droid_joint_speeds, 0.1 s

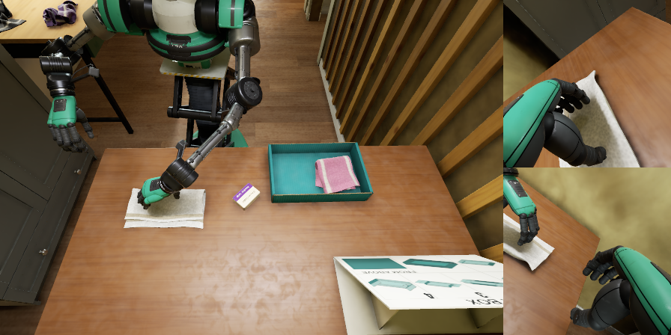R joints 43 56 -27 124 50 -69 34, 529 -185 166, 21 15 -97, 94 24 24, 53, tips 15 13 124, 21 81 125, 4 81 125, -13 81 121, -28 83 110. L joints 73 14 -50 47 85 -78 -59, 620 54 40, -8 -4 -100, -17 99 -3, 70, tips 15 -4 124, 21 -89 125, 4 -89 125, -13 -90 121, -28 -91 109. Torso joints 231. Base. Camera 941 390 774, -54 -8 -84, -15 99 0

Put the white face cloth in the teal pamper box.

[0.03, 0.00, 0.01, -0.02, 0.06, -0.04, -0.02, 0.44, 0.000, 0.000, 0.000, 0.000, 0.000, 0.000, 0.000, 0.000, 0.000, 0.000, 0.000, 0.000, 0.000, 0.000, 0.000, 0.00, -0.01, 0.00, -0.03, 0.00, 0.01, -0.02, 0.26, 0.000, 0.000, 0.000, 0.000, 0.000, 0.000, 0.000, 0.000, 0.000, 0.000, 0.000, 0.000, 0.000, 0.000, 0.000, 0.000, 0.000, 0.000, 0.00]
